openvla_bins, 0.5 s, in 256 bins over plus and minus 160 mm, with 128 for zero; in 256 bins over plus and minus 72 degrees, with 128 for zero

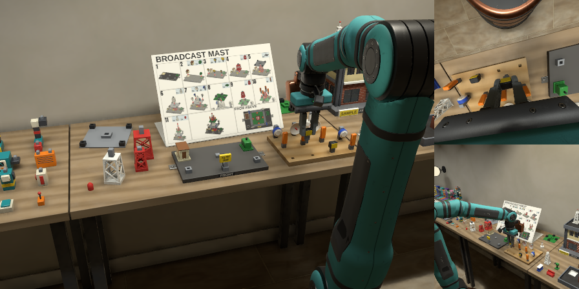R 269 -41 1333, 1 88 48, -97 13 -23, 23. Camera 707, 0 -88 -48

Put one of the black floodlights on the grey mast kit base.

41 145 118 129 127 128 27
